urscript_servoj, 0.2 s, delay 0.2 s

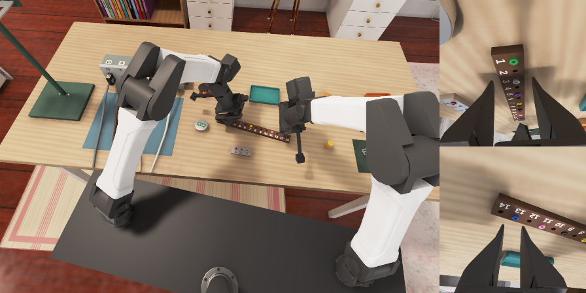R joints 25 33 108 13 96 10, 460 -123 36, 45 10 -89, -24 97 -1, 21. L joints 22 48 82 41 62 -72, 478 84 23, -5 -49 -87, 99 -11 1, 47. Camera 15 14 726, 44 10 -89, 22 -97 0
servoj([0.4389, 0.5673, 1.8783, 0.2231, 1.6743, 0.1692]) # right
rq_move(183) # right
servoj([0.3838, 0.8376, 1.4273, 0.7175, 1.0779, -1.2568]) # left
rq_move(95) # left

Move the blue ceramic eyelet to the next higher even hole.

servoj([0.4389, 0.5744, 1.8989, 0.1848, 1.6687, 0.1713]) # right
servoj([0.3838, 0.8516, 1.4366, 0.6947, 1.0779, -1.2568]) # left
